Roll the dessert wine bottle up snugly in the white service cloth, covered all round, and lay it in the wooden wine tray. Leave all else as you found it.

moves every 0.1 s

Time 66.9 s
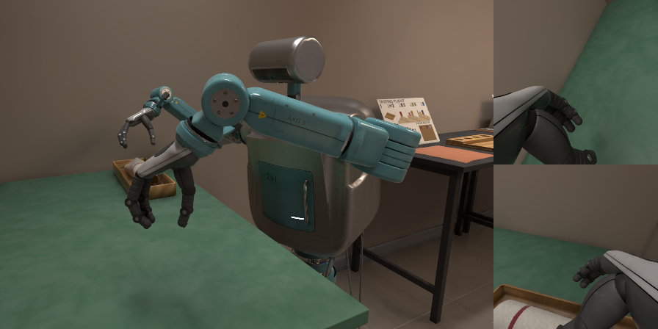C514 R406553553520583448407500464078t515500625i521594626m504593625e469557617 L467554385500600500599500488041t515481624i521425625m504426625e558528393

done
